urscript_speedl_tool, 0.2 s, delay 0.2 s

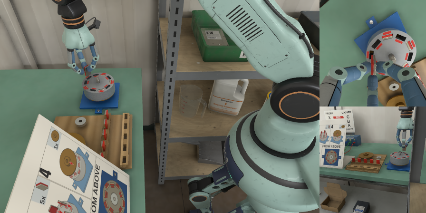R -230 476 632, 2 100 -2, 52 -3 -85, 11, tips 0 -10 146, 9 7 147, -17 10 146. Base. Camera 584, 3 72 69, 100 -4 0

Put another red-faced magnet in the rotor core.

speedl(in_tool([0.001, -0.002, 0.001, -0.01, 0.00, -0.03]), a=5)
rq_move(255)
set_thumb([0.000, 0.000, 0.000])
set_index([0.000, 0.000, 0.000])
set_middle([0.000, 0.000, 0.000])
set_base([0.000, 0.000, 0.00])
